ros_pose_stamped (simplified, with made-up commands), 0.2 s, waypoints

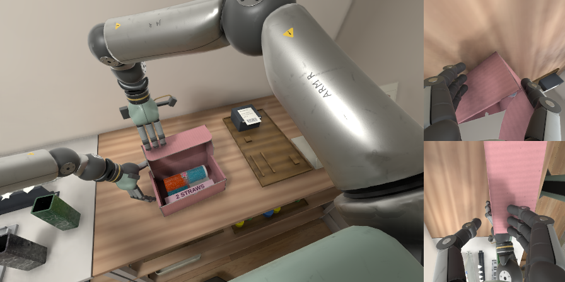R 588 9 1118, -6 -1 -100, -99 -10 6, 47, tips 0 -34 145, 23 31 147, 0 31 147, -23 31 147. L 554 61 921, 6 -57 -82, 79 -47 39, 101, tips 0 60 145, 23 -59 147, 0 -59 147, -23 -59 147. Base. Head -20 48. Camera 131 -25 1572, 62 -23 -75, -34 -94 0
right_pose: {position: {x: 0.5876, y: 0.0095, z: 1.1183}, orientation: {x: 0.740, y: -0.671, z: -0.019, w: 0.024}}
right_gripper: {position: 0.0473}
right_thumb: {thumb_x: 0.0000, thumb_y: -0.0336, thumb_z: 0.1451}
right_index: {index_x: 0.0230, index_y: 0.0314, index_z: 0.1467}
right_middle: {middle_x: 0.0000, middle_y: 0.0314, middle_z: 0.1466}
right_ring: {ring_x: -0.0230, ring_y: 0.0312, ring_z: 0.1466}
left_pose: {position: {x: 0.5542, y: 0.0608, z: 0.9213}, orientation: {x: 0.850, y: 0.430, z: -0.107, w: 0.284}}
left_gripper: {position: 0.1005}
left_thumb: {thumb_x: 0.0000, thumb_y: 0.0596, thumb_z: 0.1452}
left_index: {index_x: 0.0230, index_y: -0.0587, index_z: 0.1467}
left_middle: {middle_x: 0.0000, middle_y: -0.0586, middle_z: 0.1470}
left_ring: {ring_x: -0.0230, ring_y: -0.0587, ring_z: 0.1469}
base: {forward: 0.0000, left: 0.0000, turn_left: 0.000}
head: {pan: -0.348, tilt: 0.839}

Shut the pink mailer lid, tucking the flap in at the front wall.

right_pose: {position: {x: 0.5668, y: 0.0069, z: 1.0993}, orientation: {x: 0.741, y: -0.671, z: -0.017, w: 0.024}}
right_gripper: {position: 0.0469}
right_thumb: {thumb_x: 0.0000, thumb_y: -0.0330, thumb_z: 0.1444}
right_index: {index_x: 0.0230, index_y: 0.0316, index_z: 0.1467}
right_middle: {middle_x: 0.0000, middle_y: 0.0316, middle_z: 0.1467}
right_ring: {ring_x: -0.0230, ring_y: 0.0314, ring_z: 0.1466}
left_pose: {position: {x: 0.5498, y: 0.0593, z: 0.9209}, orientation: {x: 0.850, y: 0.430, z: -0.108, w: 0.284}}
left_gripper: {position: 0.1009}
left_thumb: {thumb_x: 0.0000, thumb_y: 0.0600, thumb_z: 0.1451}
left_index: {index_x: 0.0230, index_y: -0.0583, index_z: 0.1468}
left_middle: {middle_x: 0.0000, middle_y: -0.0583, middle_z: 0.1471}
left_ring: {ring_x: -0.0230, ring_y: -0.0584, ring_z: 0.1469}
base: {forward: 0.0002, left: 0.0001, turn_left: 0.000}
